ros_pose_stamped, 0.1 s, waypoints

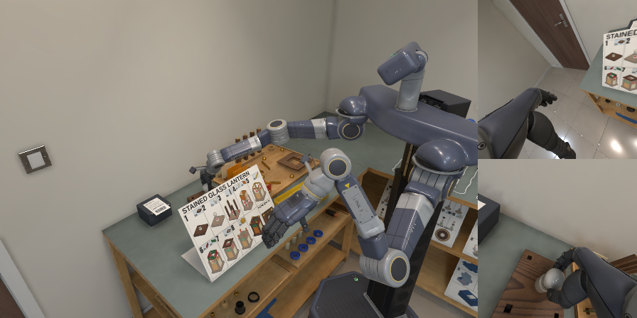R 657 -466 97, 0 0 -100, 20 -98 0, 37, tips 15 21 124, 23 73 125, 7 73 126, -10 43 56, -22 42 51. L 535 210 362, 0 0 -100, -100 0 0, 96, tips 15 12 123, 21 -106 124, 4 -106 125, -13 -107 122, -28 -104 102. Base. Camera 800 797 963, -21 -84 -49, -96 26 -4
right_pose: {position: {x: 0.6573, y: -0.4659, z: 0.0975}, orientation: {x: 0.995, y: 0.100, z: 0.000, w: 0.001}}
right_gripper: {position: 0.0368}
right_thumb: {thumb_x: 0.0145, thumb_y: 0.0209, thumb_z: 0.1243}
right_index: {index_x: 0.0230, index_y: 0.0729, index_z: 0.1249}
right_middle: {middle_x: 0.0068, middle_y: 0.0726, middle_z: 0.1256}
right_ring: {ring_x: -0.0100, ring_y: 0.0433, ring_z: 0.0557}
right_little: {little_x: -0.0220, little_y: 0.0419, little_z: 0.0507}
left_pose: {position: {x: 0.5348, y: 0.2103, z: 0.3621}, orientation: {x: 0.707, y: -0.707, z: -0.001, w: 0.001}}
left_gripper: {position: 0.0960}
left_thumb: {thumb_x: 0.0150, thumb_y: 0.0120, thumb_z: 0.1231}
left_index: {index_x: 0.0211, index_y: -0.1057, index_z: 0.1242}
left_middle: {middle_x: 0.0040, middle_y: -0.1062, middle_z: 0.1253}
left_ring: {ring_x: -0.0125, ring_y: -0.1069, ring_z: 0.1216}
left_little: {little_x: -0.0281, little_y: -0.1044, little_z: 0.1022}
base: {forward: 0.0000, left: 0.0000, turn_left: 0.000}

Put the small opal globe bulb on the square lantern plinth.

right_pose: {position: {x: 0.6572, y: -0.4675, z: 0.0964}, orientation: {x: 0.990, y: 0.143, z: -0.003, w: -0.002}}
right_gripper: {position: 0.0382}
right_thumb: {thumb_x: 0.0145, thumb_y: 0.0189, thumb_z: 0.1243}
right_index: {index_x: 0.0230, index_y: 0.0739, index_z: 0.1249}
right_middle: {middle_x: 0.0068, middle_y: 0.0736, middle_z: 0.1256}
right_ring: {ring_x: -0.0102, ring_y: 0.0435, ring_z: 0.0556}
right_little: {little_x: -0.0214, little_y: 0.0414, little_z: 0.0510}
left_pose: {position: {x: 0.5343, y: 0.2096, z: 0.3624}, orientation: {x: 0.707, y: -0.707, z: 0.000, w: 0.000}}
base: {forward: 0.0003, left: 0.0004, turn_left: 0.001}
